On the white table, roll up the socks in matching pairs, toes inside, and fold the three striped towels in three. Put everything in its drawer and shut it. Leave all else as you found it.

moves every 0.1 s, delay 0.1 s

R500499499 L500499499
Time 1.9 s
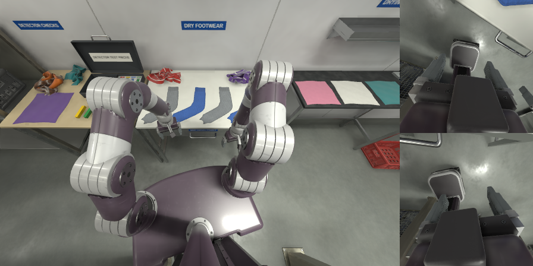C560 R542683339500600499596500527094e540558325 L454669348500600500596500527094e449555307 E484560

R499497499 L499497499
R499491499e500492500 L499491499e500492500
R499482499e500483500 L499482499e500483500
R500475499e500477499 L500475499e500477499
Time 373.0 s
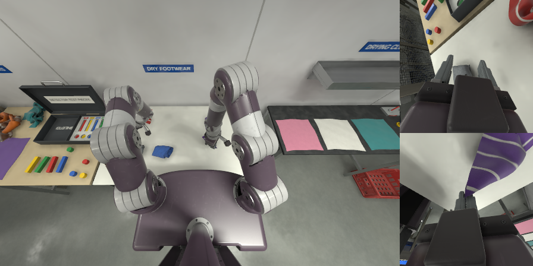C560 R516681334509599495551500586007e518556321 L381680360426566493551563559061e433581331 E500560

L527506552505540497500e508496502
Re500501500 L559509564514537481500e511486500
L590503566516533468500e514478497
Re500500500 L614492556511530461500e519473497
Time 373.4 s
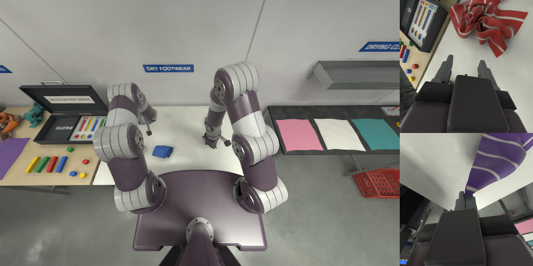C560 R516681334509599495551500586007e518556321 L403682385449577538585541532061e438577331 E500560

Re500500499 L623483536502529462500e523472496
L617480509492528469500
Re502500500 L599479486484525478500e523476493
L578478472480521486500e521480492
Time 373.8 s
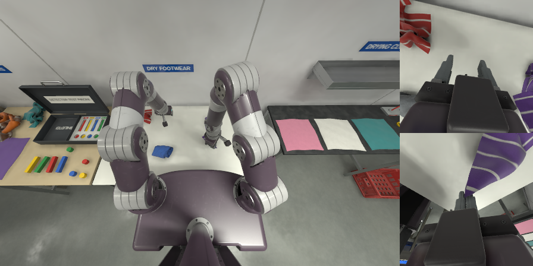C560 R516681334509599495551500586007e517556320 L449675392502591541600500495061e448565329 E500560

Re500500500 L555480462478516494500e519482492
L535481461479512500500
L519483464481509504500
L509485470485507507500
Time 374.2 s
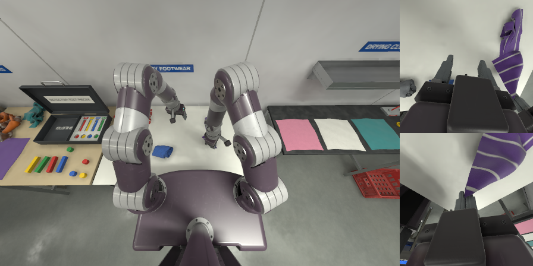C560 R516681334509599495551500586007e517557321 L466668377509599512597494478061e455558325 E500560

L503487476489505508500
L499490483492503507500
L499493490
hold
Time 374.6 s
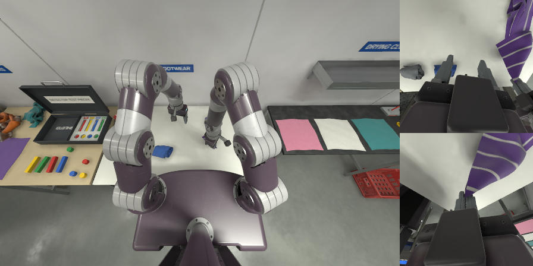C560 R516681334509599495551500586007e517556321 L466664369500600501596500473061e458555323 E500560

L500498498499500501500
L500499499
L500499499500500500500
hold
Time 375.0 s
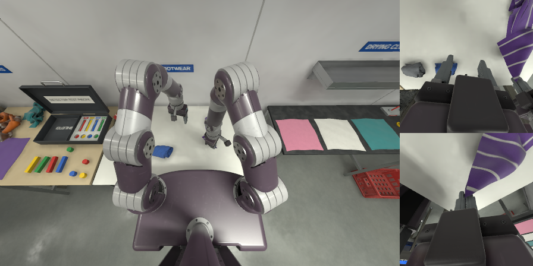C560 R516681334509599495551500586007e517556320 L466664369500600500596500473061e458555323 E500560

hold
hold
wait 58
R502499499 L502500499500508500497
R504499498500499501500 L504502499500515500496
